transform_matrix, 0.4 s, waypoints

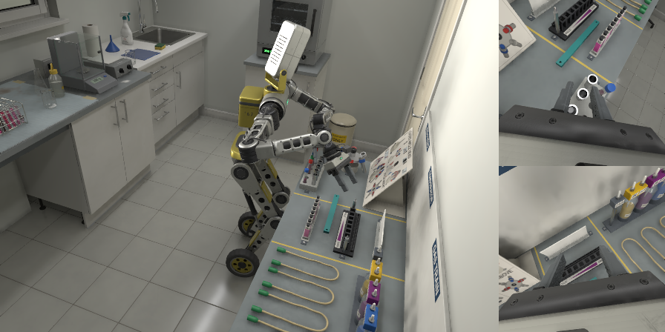R 419 -546 1050, 61 -35 -71, -50 -87 0, 64. L 315 -184 916, 16 -66 -73, -97 -24 0, 33. Base. Camera 210 -1793 1886, -12 83 -55, 98 19 6
right matrix: 0.616 -0.496 0.612 0.419 -0.350 -0.868 -0.351 -0.546 0.706 0.002 -0.708 1.050; gripper: 0.064
left matrix: 0.173 -0.971 0.164 0.315 -0.710 -0.239 -0.663 -0.184 0.682 -0.001 -0.731 0.916; gripper: 0.033
base: 0.000 0.000 0.000

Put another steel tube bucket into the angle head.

left matrix: 0.155 -0.977 0.146 0.307 -0.714 -0.213 -0.667 -0.191 0.682 -0.001 -0.731 0.893
